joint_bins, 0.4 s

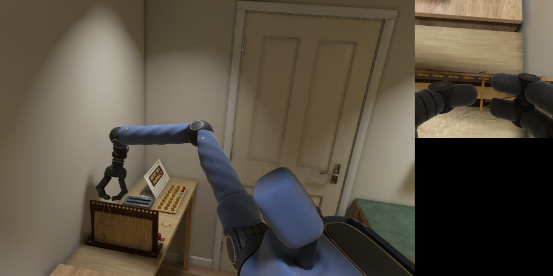R joints -5 112 -21 68 -69 60 98, 523 -919 244, 22 47 -86, 91 -42 0, 13, tips 0 -18 159, 15 17 160, -15 17 160. Torso joints 646. Base. Camera 442 475 1073, -26 -91 -33, -97 25 7

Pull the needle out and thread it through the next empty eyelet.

97 118 135 104 138 175 114 22 128 128 128 128 128 128 128 128 128 128 128 128 128
